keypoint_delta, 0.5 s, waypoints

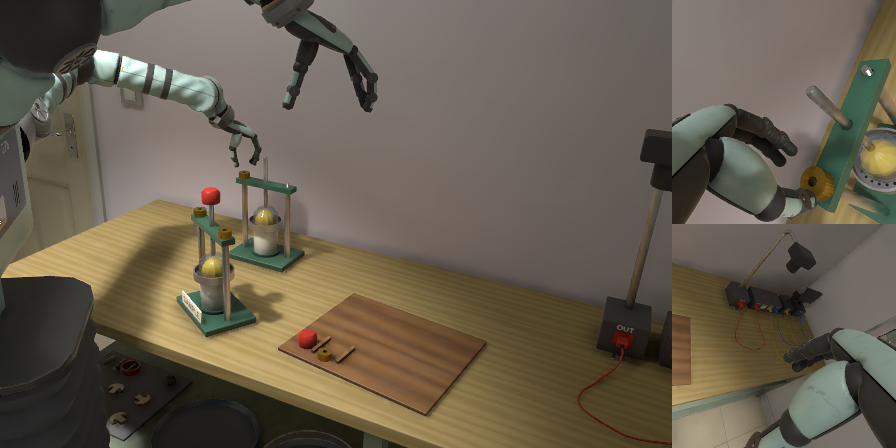R -4 165 788, 0 100 0, 98 0 18, 81, tips 13 -10 103, 18 89 104, 3 90 105. L -211 473 1501, 0 100 0, -81 0 -59, 32, tips 13 -17 105, 20 -62 105, 5 -62 105. Base. Camera 723, 2 39 92, 100 -4 0

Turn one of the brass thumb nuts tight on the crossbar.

R500500500 L499501498509500496492500502t500500500i500500500m500500500 B500500500
